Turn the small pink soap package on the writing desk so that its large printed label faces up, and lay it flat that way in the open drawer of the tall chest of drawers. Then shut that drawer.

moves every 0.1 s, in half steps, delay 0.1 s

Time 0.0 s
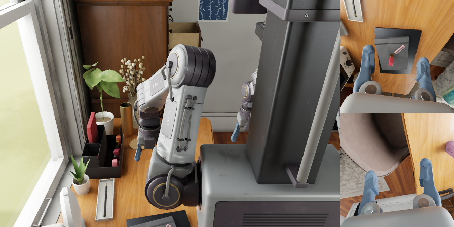C531 R563647459500600500400500500072e602565418 L483649438500600500600500500072e509555396

hold
B500499502
B501496507
B503491513
B504487520
B505483527
B506479533
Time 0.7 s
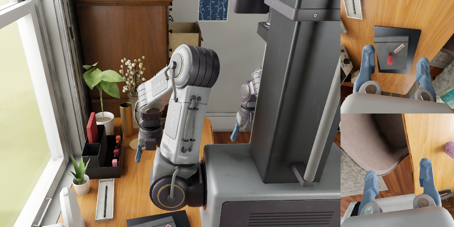C531 R562647461500600500400500494072e604565422 L484649435500600500600500506072e512555395

B508475539
B509471545
B510468551
B511465556
B512462560
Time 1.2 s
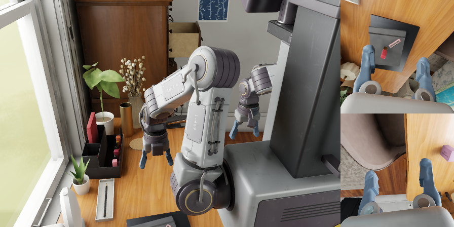C531 R562647467500600500402500478072e610565437 L489649429500600500598500522072e524555393

B514459564
B515456569
B516454573
B516452576
B517451578
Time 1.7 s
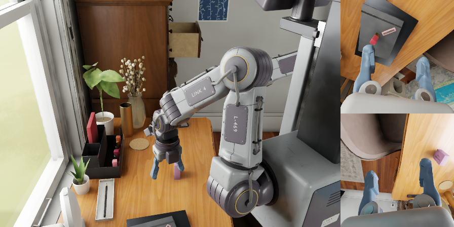C531 R558647476500600500413500451072e613565460 L500649419500600500587500549072e542555395

B517450580
B518449581
B518448582
B519448583
B519448583
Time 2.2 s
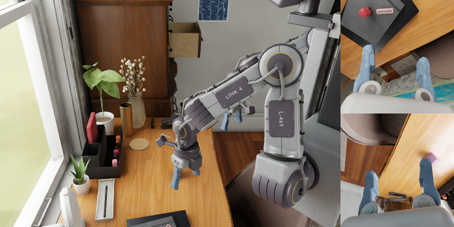C531 R553647485500600500430500429072e609565486 L512649413500600500570500571072e562555403

B518448583
B518449581
B517450579
B517452577
B516453575
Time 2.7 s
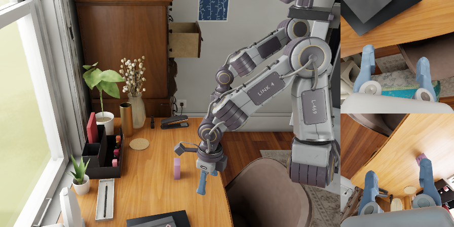C531 R544647491500600500456500410072e597565510 L527649411500600500544500590072e578555416

B515455571
B514458567
B514460563
B512463559
B511466554
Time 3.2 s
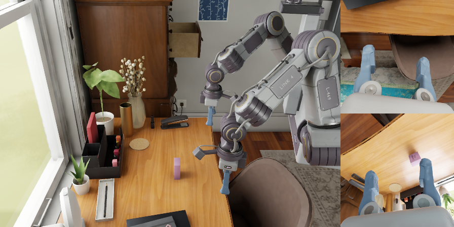C531 R535647495500600500480500402072e582565526 L540649413500600500520500598072e587555430

B510469549
B508473543
B507477537
B506481531
B505484524
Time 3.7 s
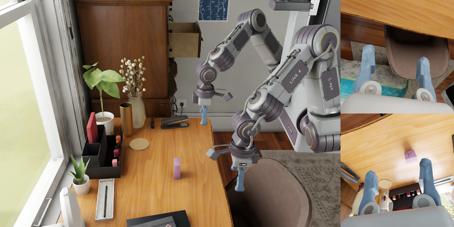C531 R529647495500600500497500400072e570565534 L548649415500600500503500600072e591555440

B503488518
B502493511
B501497505
hold
hold
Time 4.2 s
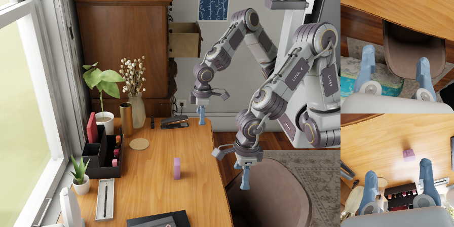C531 R527647495500600500502500400072e567565536 L550649416500600500498500600072e592555443

hold
R495522495501500510500
R487546491499500521500
R484570486500500531500
R479582485498500538500
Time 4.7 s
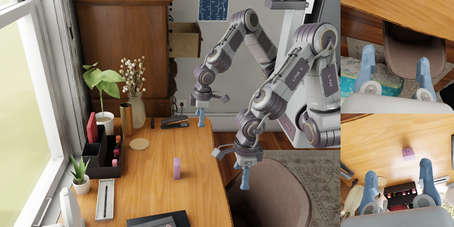C531 R526652494493600500502500400072e566567534 L550649416500600500498500600072e592555443

R479590483499500542500
R476592481499502544500
R476592481499502544500
R476590481499502544500e467562440
R477590483498500546500e460578444
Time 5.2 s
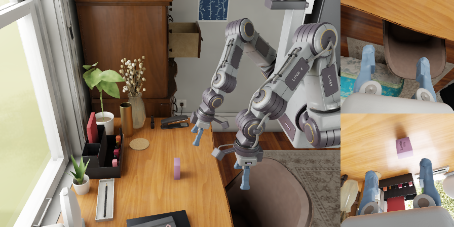C531 R521671491463593500501501400072e560576523 L550649416500600500498500600072e592555443

R479588483499500544500e455596450
R483578484498500540500e461596457
R486564485499500533500e472588464
R491540490500498523500e484560477
R497520495e493530489
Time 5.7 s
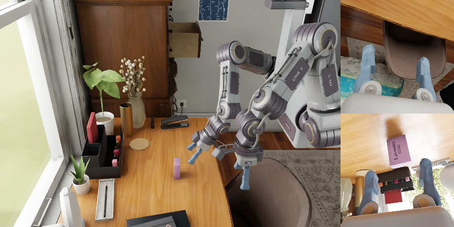C531 R516689487437578500500500400072e552594514 L550649416500600500498500600072e591555443

hold
R500502500
hold
R496504501501500502500
R482514501499500513500e494528493
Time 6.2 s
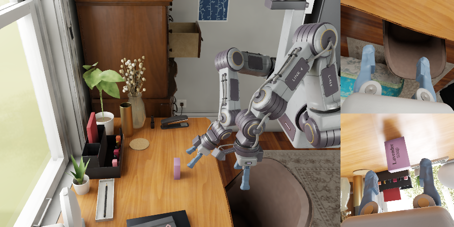C531 R516690487436577500501500400072e552596514 L550649416500600500498500600072e592555443

R465526501498500525500e489556489
R454536500498500532500e485572492
R452538500500500529500e483580498
R457534501499500521500e484568509
R463528502501500512500e486552516
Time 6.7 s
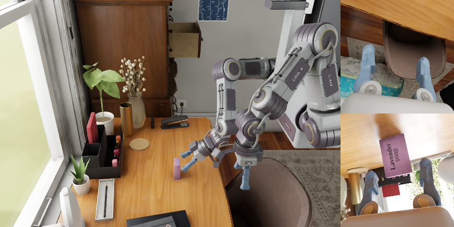C531 R508696487424565499501500400072e549610513 L550649416500600500498500600072e592555443

R476518502e489532513
hold
hold
R500500500500500500477
hold
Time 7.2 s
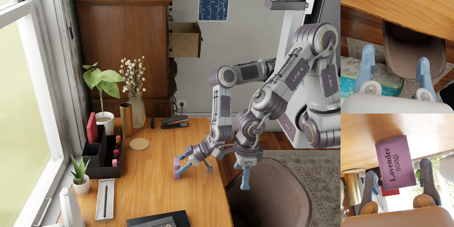C531 R504699487421562500501500400072e548614515 L550649416500600500498500600072e592555443

hold
hold
hold
hold
R499500498500500500494
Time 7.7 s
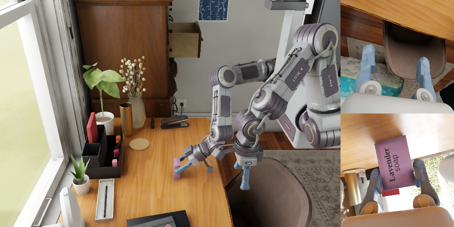C531 R504699487421562500501500400051e548614515 L550649416500600500498500600072e592555443

hold
hold
R500500500500500500506
hold
hold
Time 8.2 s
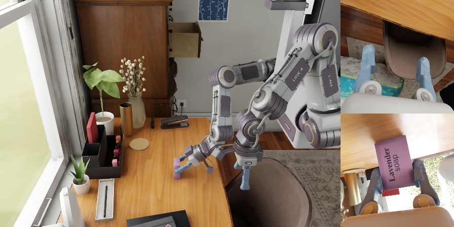C531 R504699487421562500501500400050e548614514 L550649416500600500498500600072e592555443

hold
hold
R505472505501498489500e488474532
R509442512502496477500e483442559
R511422534508492469500
R515420556514484467500e501392582
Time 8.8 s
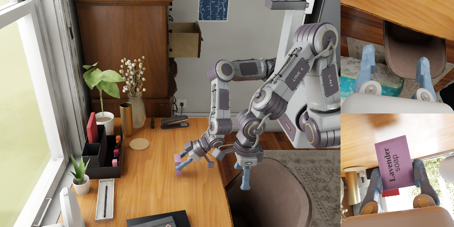C531 R505692489428570500503502400050e546605522 L550649416500600500498500600072e591555443

R519428580521478470500e511394588
R521438594523474471500
R521446602526472472500
R522450604526470472500
R520452606526470472500
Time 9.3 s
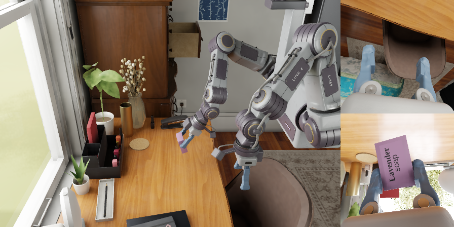C531 R510677511446584501526518405050e550586543 L550649416500600500498500600072e591555443

R520452606526470472500
R520450606526472472500
R522450606526472474500
R522450606526472474500
R520450606526470474500
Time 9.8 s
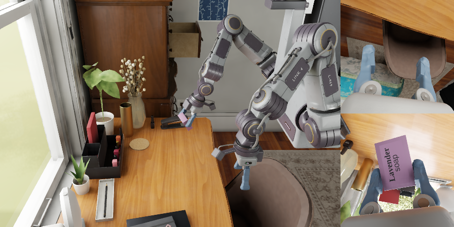C531 R514666534462592508550528418050e561575560 L550649416500600500498500600072e591555443

R520450606526470472500e553474550
R520448606526470472500e548482547
R520448606526472474500e545484538
R521448608526472474500e542482526
R519448609528472474500
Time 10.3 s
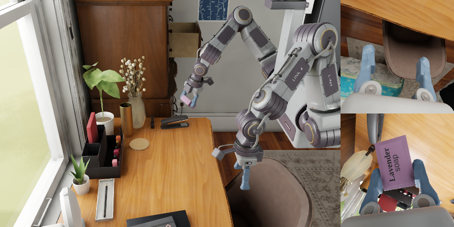C531 R518656555476595518570530435050e572570570 L550649416500600500498500600072e591555443

R519448609528470474500
R519448609526470474500
R520448606526470474500
R521448608526472474500
R520446606528472474500
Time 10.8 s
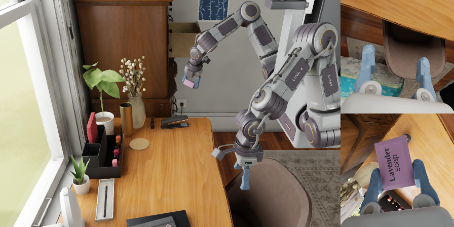C531 R522645578488594533587525459050e579565570 L550649416500600500498500600072e591555443

R519446609528472474500
R519444609528470474500
R519444609528470474500
R519444609528470474500
R518446607527472476500
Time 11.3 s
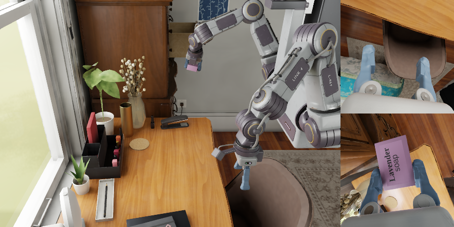C531 R526632604497586550598511486050e580562566 L550649416500600500498500600072e591555443

R517448601525472477500
R515456585521478480500
R511466563517482485500
R506480538512490491500
hold
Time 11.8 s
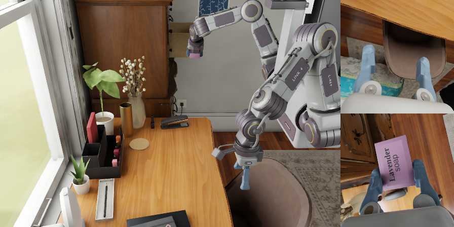C531 R529625619499580560600501500050e580561564 L550649416500600500498500600072e591555443

hold
hold
hold
B500499500
B500494500
B500488500
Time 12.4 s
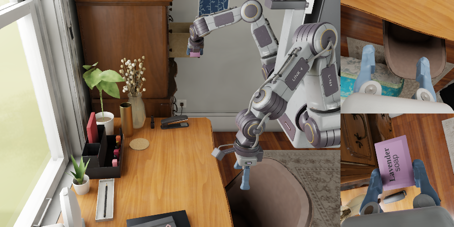C531 R529625620500579561600500500050e580562565 L550649418500600500498500600072e591555444

B499482500
B499476500
B499470500
B499464501
B499459501
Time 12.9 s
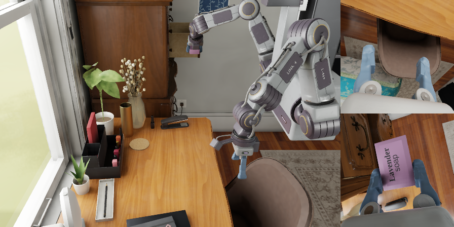C531 R529624637500579561600500501050e580562579 L550649434500600500498500600072e592555458

B499454500
B499450500
B499445500
B498441500
B498438500
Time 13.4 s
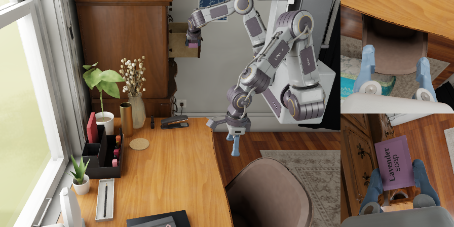C531 R529624663500579561600500501050e580562608 L550649460500600500498500600072e592555487

B498435501
B498433501
B498431500
B498429500
B498428500
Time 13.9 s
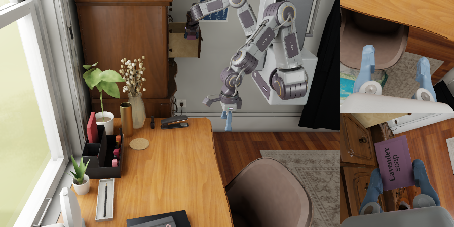C531 R529624701500579561600500501050e580562645 L551649498500600500497500600072e592555524

B498428500
B498428501
B498429501
B498430500
B498432500
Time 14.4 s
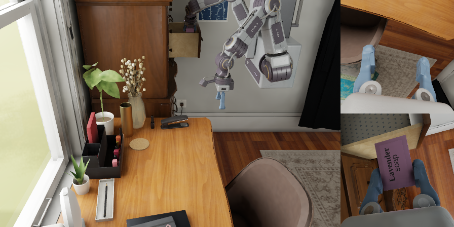C531 R529624744499579561600500501050e580562685 L551649541500600500497500600072e592555564

B498434500
B499437501
B499440501
B498443500
B498447500
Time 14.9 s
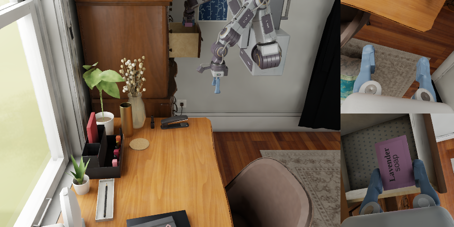C531 R528624775499579561600500501050e580562719 L551649572500600500497500600072e592555599

B499452500
B499458500
B499463500
B499468500
B499473500
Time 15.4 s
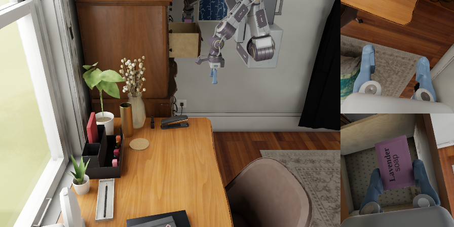C531 R529624798499579561600500501050e580562742 L551649595500600500497500600072e592555621

B499479500
B500485500
B500492500
hold
hold
